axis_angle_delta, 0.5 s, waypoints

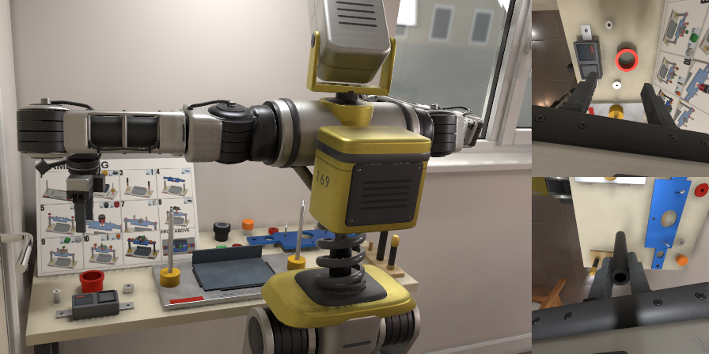R 369 -220 284, 0 -1 -100, 97 26 0, 21. L 355 462 191, 0 0 -100, 97 -25 0, 62. Base. Camera -772 477 668, 88 -36 -30, -35 -93 8

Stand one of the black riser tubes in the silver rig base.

right position: -2.9 12.5 7.8; rotation: 0.54 0.80 0.24 0.2; gripper: 1.3
left position: 0.0 0.0 0.0
base: 0.0 0.0 0.0
